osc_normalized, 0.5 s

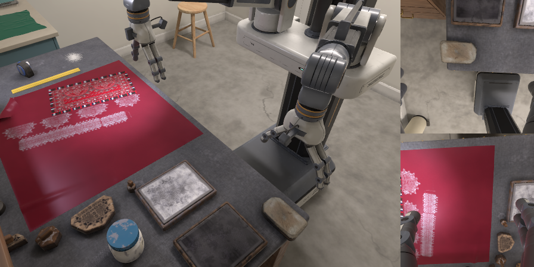R 666 -134 294, 0 0 -100, 0 100 0, 126, tips 0 -75 146, 12 74 147, -12 74 147. L 572 371 233, 5 0 -100, 0 -100 0, 126, tips 0 90 136, 12 -88 138, -12 -88 138. Camera 1024 594 778, -44 -56 -70, -78 62 -1

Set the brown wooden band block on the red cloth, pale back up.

[-0.001, -0.682, -0.002, 0.000, 0.000, 0.000, -1.00, 0.000, 0.000, 0.000, 0.000, 0.000, 0.000, 0.000, 0.000, 0.000, 0.011, 0.130, -0.690, -0.004, -0.147, -0.001, -1.00, 0.000, -0.004, 0.005, 0.000, 0.005, 0.004, 0.000, 0.005, 0.004]
